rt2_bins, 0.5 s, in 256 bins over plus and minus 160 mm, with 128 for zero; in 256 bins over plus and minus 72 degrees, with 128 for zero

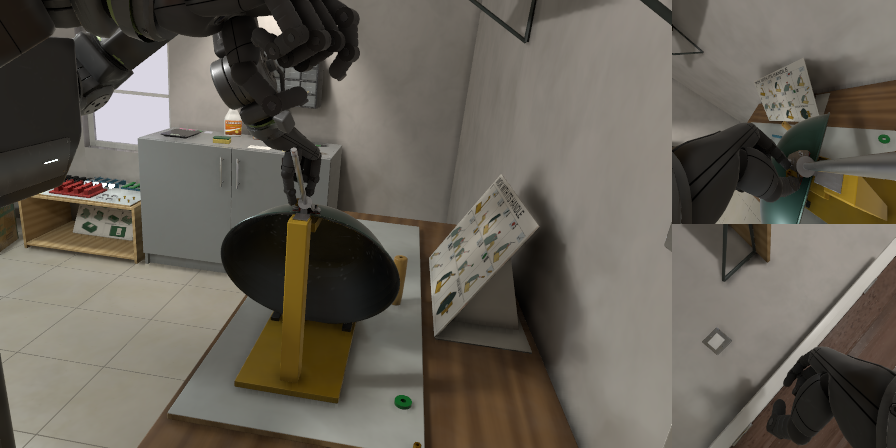R 602 -283 508, 64 0 -77, 77 0 64, 10, tips 14 23 90, 14 56 92, 5 36 62, -9 34 55, -18 33 50. L 509 98 317, 0 0 -100, -59 -81 0, 4, tips 12 -27 105, 13 -52 105, 6 -36 58, -8 -34 50, -18 -33 47. Base. Camera 661 -631 538, -12 94 -33, 99 15 8

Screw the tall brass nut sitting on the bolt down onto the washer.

0 128 128 128 128 128 128 223 128 128 128 128 128 128 128 128 128 128 128 128 128 128 128 128 128 128 128 128 128 255 128 123 128 128 132 128 128 127 131 128 129 132 128 128 130 128 128 128
